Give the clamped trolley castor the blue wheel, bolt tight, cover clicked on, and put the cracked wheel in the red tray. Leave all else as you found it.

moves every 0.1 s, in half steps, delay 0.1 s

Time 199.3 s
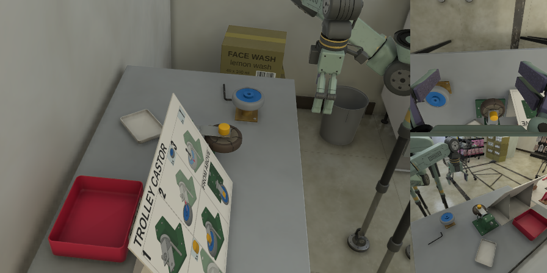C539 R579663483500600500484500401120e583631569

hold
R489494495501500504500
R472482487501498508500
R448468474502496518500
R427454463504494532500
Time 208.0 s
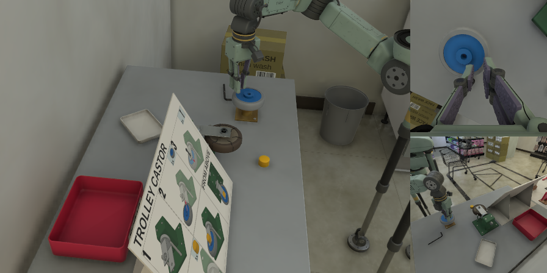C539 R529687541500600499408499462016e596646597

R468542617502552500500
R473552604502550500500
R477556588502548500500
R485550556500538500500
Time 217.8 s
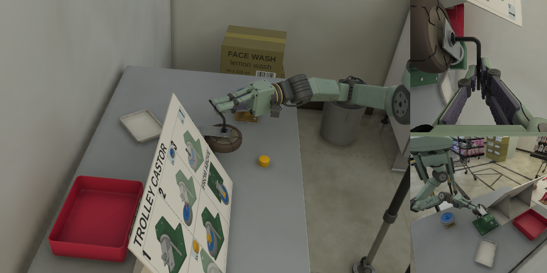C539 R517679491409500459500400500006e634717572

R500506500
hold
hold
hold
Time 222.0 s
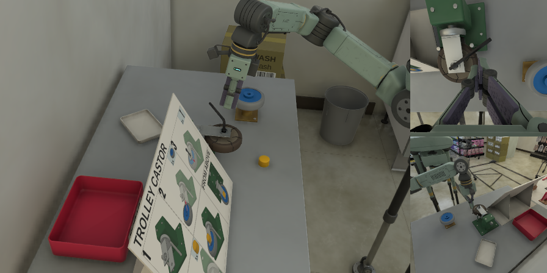C539 R521675492487599496531508595000e587647554

R496500502501544480500
R498506502502532486500
R500518500503518492500e501484492
R500528500e510480501
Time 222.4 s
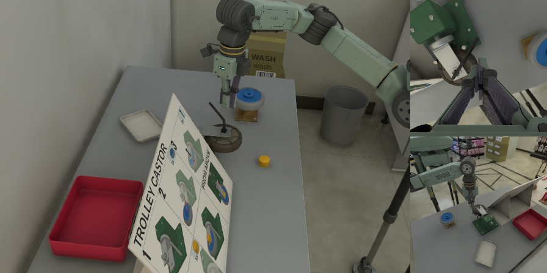C539 R521676493500600499557501582000e585644550

R500522500e511486505
hold
hold
hold
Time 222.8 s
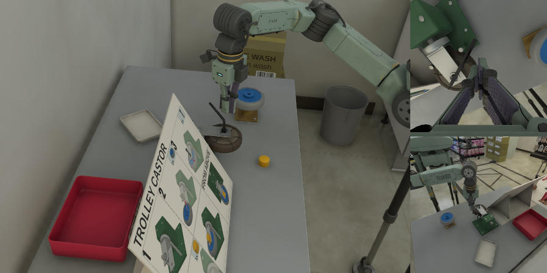C539 R521679493500600500558500581000e586642550

R488500503500516500500
R477500507500532500500
R468500504500538500500
R467500496500538500500
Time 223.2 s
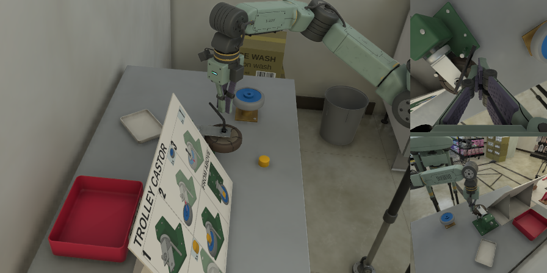C539 R516679493501600500574499567000e585641548

R460502485500538500500
R448502474500538502500
R447504462500538502500
R456502453500538502500
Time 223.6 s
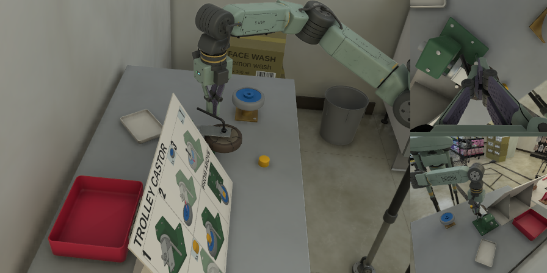C539 R507680487501600500590499545000e579640539

R471500445500540502500
R483500442500538502500
R496502438500524502500
R505502445
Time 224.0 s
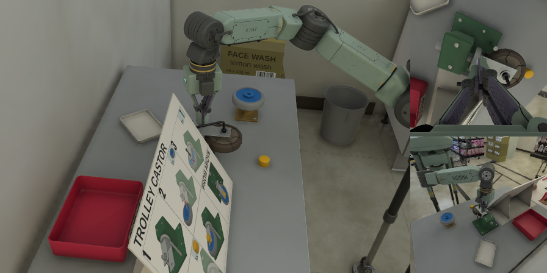C539 R504680475500600500597500524000e574639530

R504500481
R496500515
R493500525
hold
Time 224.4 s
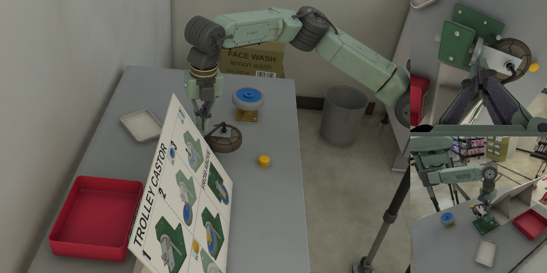C539 R504680476500600500597500525000e574639530

hold
hold
R500480500500500500540
R504462499500502500540
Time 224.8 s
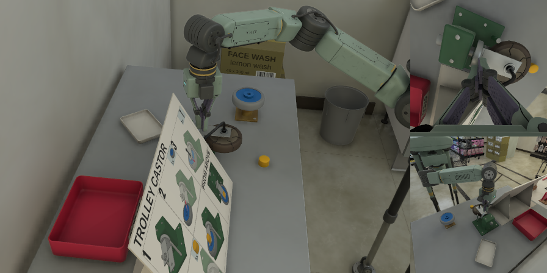C539 R504677476500600500597500524002e574638529

R520454499498514500540
R538460499496528499540
R554476499496540501540
R558494497500546500533
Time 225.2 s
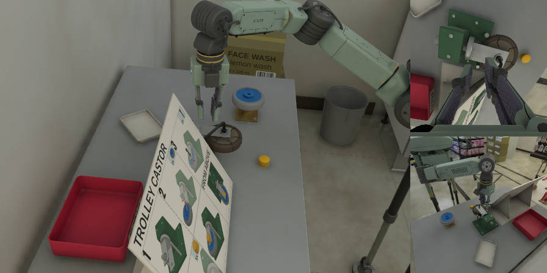C539 R512671476499600498600501503035e579633533

R549512492502540498500
R535520488504530498500
R517516492
R505506495500504498500
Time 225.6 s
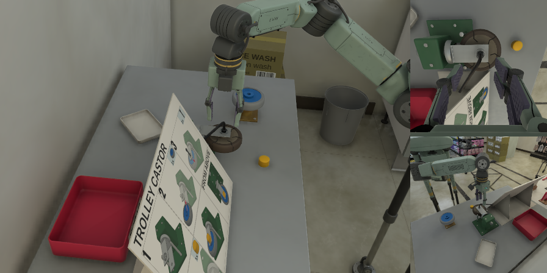C539 R518673474499600500599501485055e582631536

hold
R500500500
R500502500
R500516500e494514503
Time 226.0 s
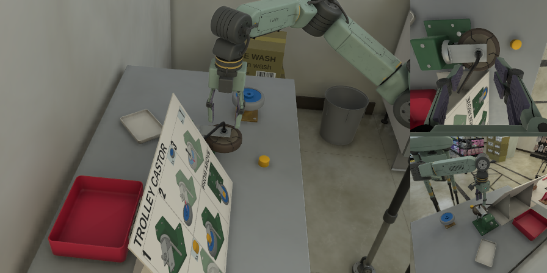C539 R518674474500600500599500485055e582631536

R500528500
R500528500
R500520500500496500460
R502510500500478500460
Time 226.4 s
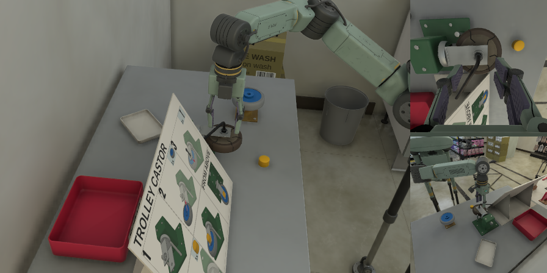C539 R519679474500600500599500486055e581634538

R506504501500452500460
R510500503500422500460
R515500504500398500460
R515500506500388500465
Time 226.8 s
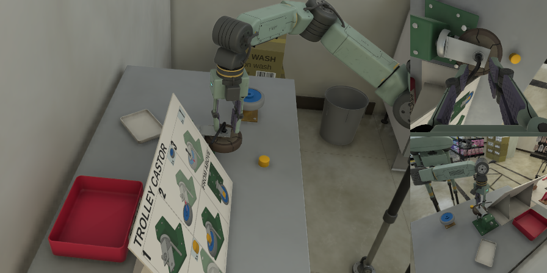C539 R521679475500600500589500546022e581637540

R513500508500384500500
R510500513500382502500
R508500513500384500500
R504500514500384500500e500518512
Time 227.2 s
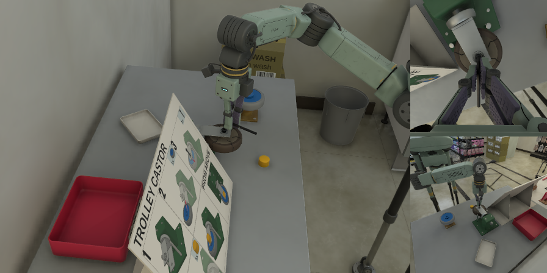C539 R523679477500600500525500597005e580643543

R502500516500382500500e503506510
R498500514498382500500e503510510
R496502515500382500500e507498507
R492502513500384500500e502498502
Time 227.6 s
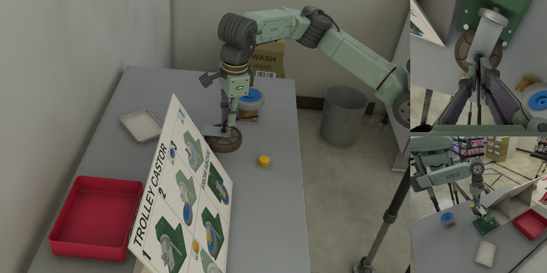C539 R522679480500600500453501588005e581644544

R491502511500384502500e500504502
R489502507500384500500e500498498
R487502506500384500500e495500495
R486502502500384500500e491504491
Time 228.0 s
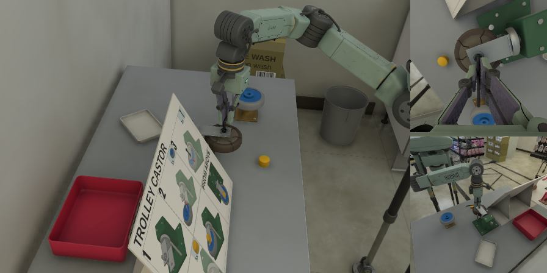C539 R519679482500600500401500515005e581644544

R486502500500382500500e495498491
R485502496500384500500e493500489
R487502494500384500500
R489502491500384500500e493498489
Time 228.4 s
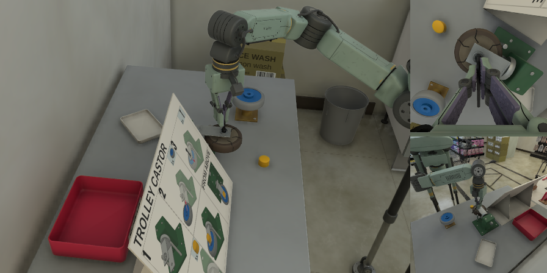C539 R516679481500600500423500437004e578645542

R491502489500384502500e495494489
R494502487500382502500e491506489
R496502486500380500500e493502489
R498502486500384498500e497494490
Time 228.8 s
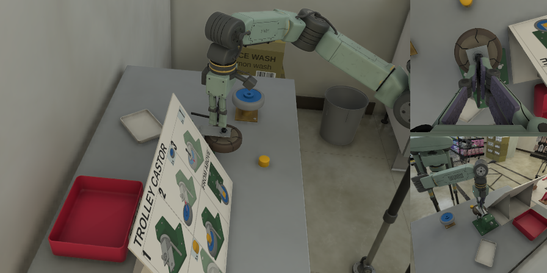C539 R515679478500600500496500400004e577644539

R502502486500388500500e495500493
R503502490500408500500
R503502492500430500510
R501502496500464500508
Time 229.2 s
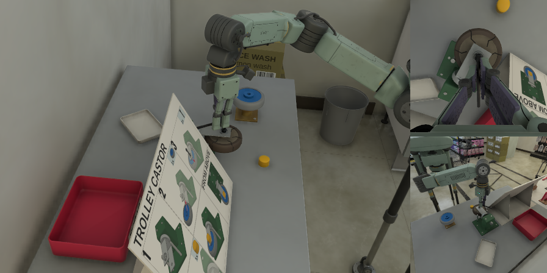C539 R516679476500600500553500415009e576645538

R502502498500486500500
hold
hold
hold
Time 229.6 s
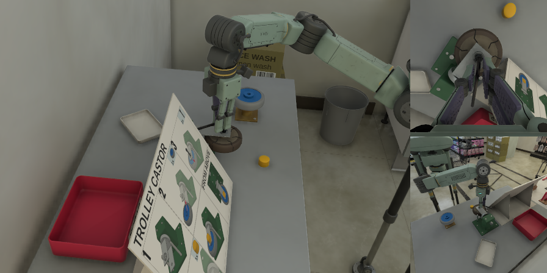C539 R516679476500600500555500417014e576646538

R500476500500500500540
R500456500500504500540
R500462500500524500540
R500488500500550500537
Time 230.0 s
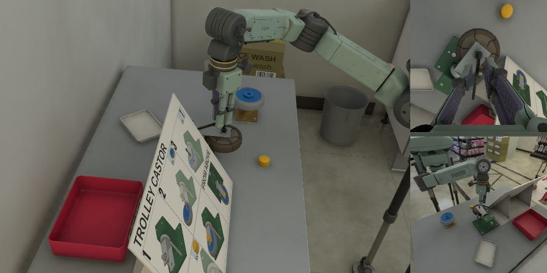C539 R516673476500600500546500411033e576642536

R500500500500584500500
R500500500500608500500
R502498500500620500500
R502500500500622498500
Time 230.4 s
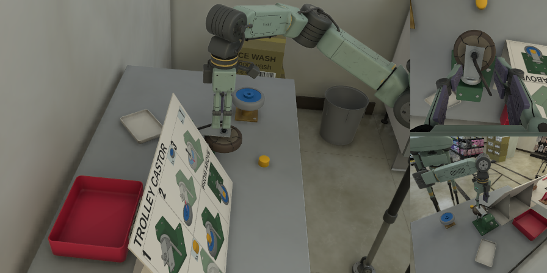C539 R516673476500600500472500404058e578639536

R502500498500622498500
R500500498500624500500
R502500498500624500500
R502500500500624500500e508486499
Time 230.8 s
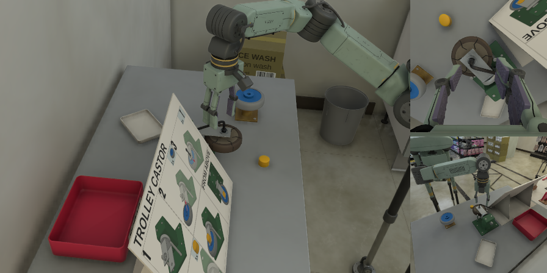C539 R516673475500600500408500461058e580633536

R502500500500624498500
R502500500500622498500e500498500
R502500500500620500500e498500500
R500502498500622500500e500500500
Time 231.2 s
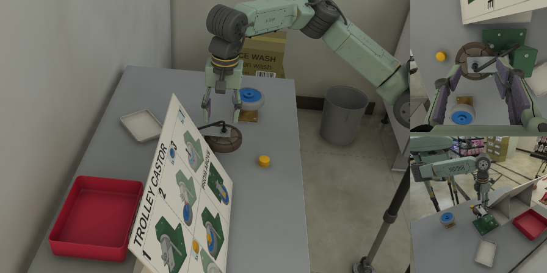C539 R517673475500600500407500536058e581632536

R500500498500620500500e500502500
R502498500500622500500e500500500
R502500500500622498500e498504500
R502500500500622498500
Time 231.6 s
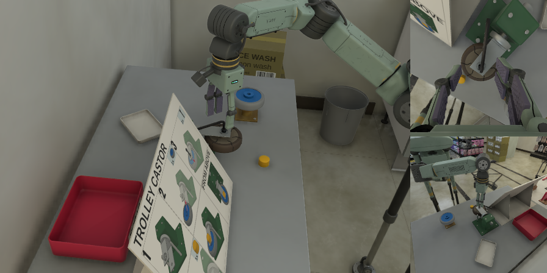C539 R517673475500600500467500594058e581633536

R502500498500624498500e498504500
R502500500502622500500
R500502498502620500500e496506501
R500500500502622500500
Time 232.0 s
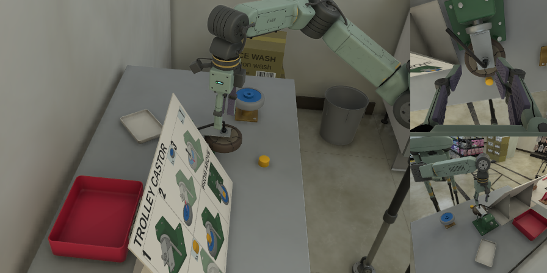C539 R517673475500600500551500586058e581632536

R502500498500622500500e496508502
R502498500500620500500e498504502
R502500498500624498500
R500500500500620498500e502498500
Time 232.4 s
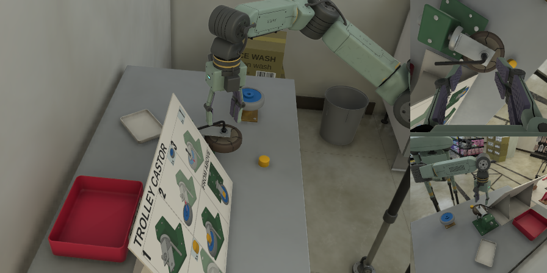C539 R517673475500600500600500504058e581631536

R502500500500596500500
R500502500500572500500
R500498500500540500500
hold
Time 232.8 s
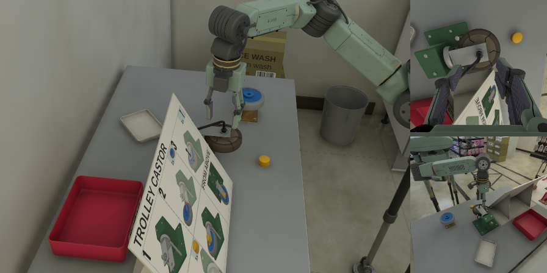C539 R518673474500600500592500461058e582630535

hold
hold
R500500500500500500507
hold
hold
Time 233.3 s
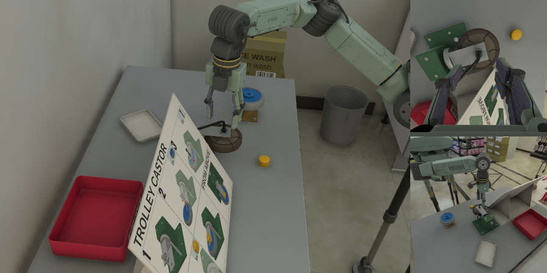C539 R517673475500600500592500461060e582630536

hold
R500508500
R500524500
R500532500e495518509
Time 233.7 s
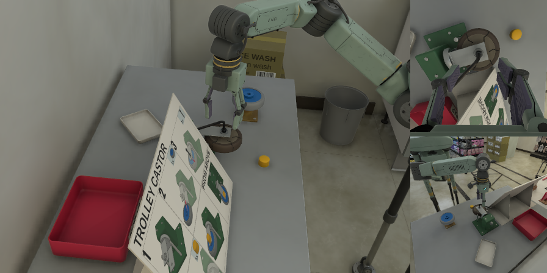C539 R517675475500600500592500461065e582631536

R500526500e495516507
R502516498500486500460e495514505
R506506497500464500460
R510500497500434500460
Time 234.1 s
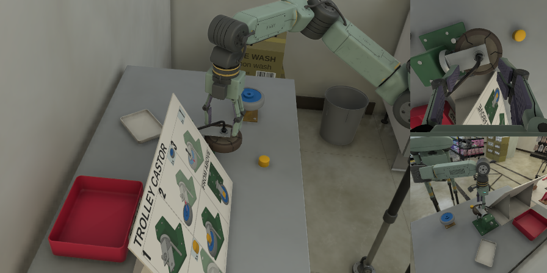C539 R518679474500600500594500467062e581634537

R514500500500402500460
R516500502500386502460
R515500504500382500460
R513500508500380500465
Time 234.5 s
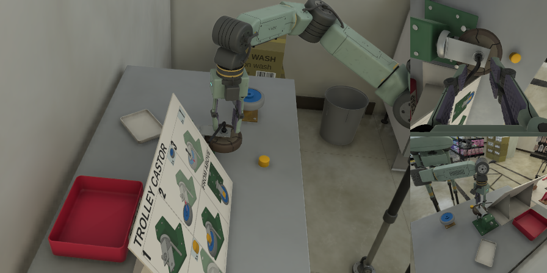C539 R521679474500600500593500537030e580639540

R511500511500380500500
R510500515500378500500
R508500515500378500500e504512514
R504500516500380500500e505508511
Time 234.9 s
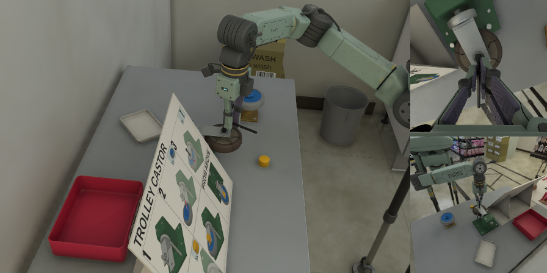C539 R523679477500600500533500595005e580643543

R500500516500378500500e505504509
R496500515500378500500e505498505
R494502515500378500500e501504504
R492502513500376500500e502498502
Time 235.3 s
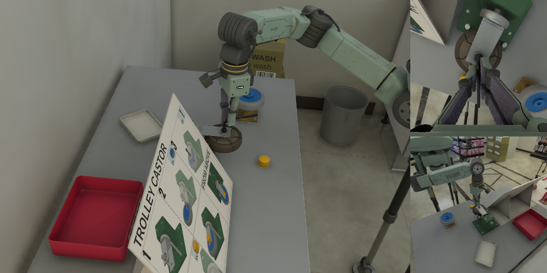C539 R522679481500600500439500579005e581644545

R487502510500378500500e498502498
R487502506500378500500e493508495
R484502504500376500500e495498493
R486502500500378500500e495496491
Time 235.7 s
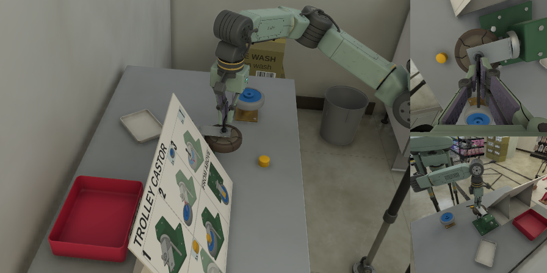C539 R519679482500600499400500504004e580644544

R486502498500378502500e491502489
R487502494500378502500e492496487
R487502492500380500500e490498485
R490502487502378500500
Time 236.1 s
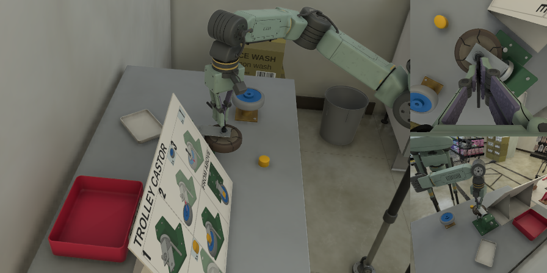C539 R516679481500600499424499434004e579644541

R492502487500378500500e490502487
R496502486500378502500e497494490
R500502486500380502500e495502493
R502502486500390500500
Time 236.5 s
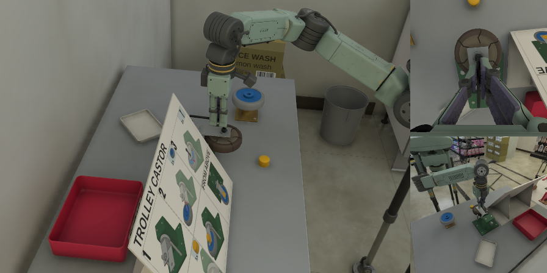C539 R515679478500600500513500401004e577644539

R503502490500414500500
R501502494500446500510
R500502498500474500508
hold
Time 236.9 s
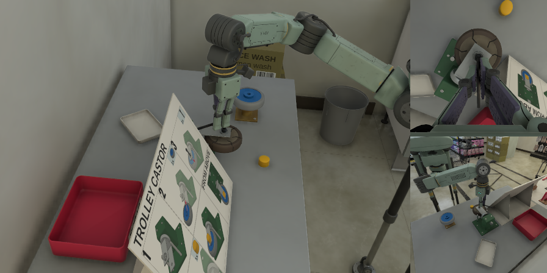C539 R516679476500600500554500416010e575646538

hold
hold
hold
R500476500500500500540
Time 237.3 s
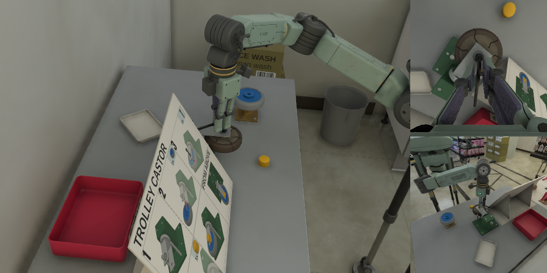C539 R516679476500600500554500416014e575646538

R500456500500504500540
R502464500500524500540
R502486498500552500540
R500500500500582500500
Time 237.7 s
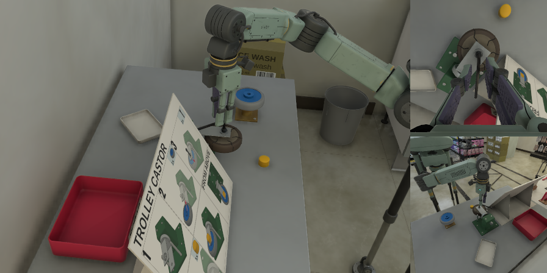C539 R516673476500600500538500407036e576642536

R500500500500606500500
R502500500500618500500
R502500498500622500500
R502500498500624500500
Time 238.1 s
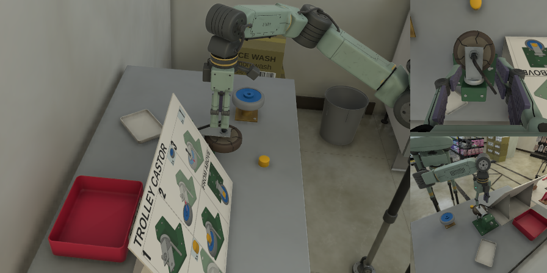C539 R516673476500600500470500405060e578638536

R502500498500622498500
R502500500500620498500
R500500500500620500500
R502500500500622500500e508484499
